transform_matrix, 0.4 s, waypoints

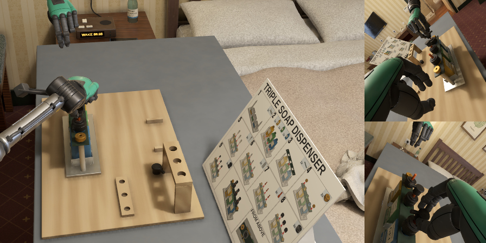R 494 -53 179, 5 35 -93, 27 90 35, 16, tips 15 32 124, 24 62 125, 6 65 125, -10 43 56, -22 42 51. L 473 282 204, 12 -27 -95, -16 94 -29, 20, tips 15 -29 124, 24 -64 126, 6 -64 126, -10 -40 66, -22 -39 60. Base. Camera 483 -1174 902, 20 80 -56, 98 -22 4
right matrix: -0.961 0.271 0.046 0.494 0.270 0.896 0.353 -0.053 0.055 0.352 -0.934 0.179; gripper: 0.016; thumb: 0.015 0.032 0.124; index: 0.024 0.062 0.125; middle: 0.006 0.065 0.125; ring: -0.010 0.043 0.056; little: -0.022 0.042 0.051
left matrix: -0.980 -0.159 0.122 0.473 -0.187 0.944 -0.272 0.282 -0.072 -0.290 -0.954 0.204; gripper: 0.020; thumb: 0.015 -0.029 0.124; index: 0.024 -0.064 0.126; middle: 0.006 -0.064 0.126; ring: -0.010 -0.040 0.066; little: -0.022 -0.039 0.060
base: 0.000 0.000 0.000

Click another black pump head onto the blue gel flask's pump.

right matrix: -0.961 0.272 0.045 0.494 0.270 0.896 0.354 -0.053 0.056 0.352 -0.934 0.178; gripper: 0.021; thumb: 0.015 0.030 0.124; index: 0.023 0.064 0.125; middle: 0.006 0.067 0.126; ring: -0.010 0.043 0.055; little: -0.021 0.041 0.051
left matrix: -0.980 -0.159 0.121 0.473 -0.187 0.944 -0.272 0.282 -0.071 -0.290 -0.955 0.203; gripper: 0.021; thumb: 0.014 -0.029 0.125; little: -0.021 -0.039 0.059
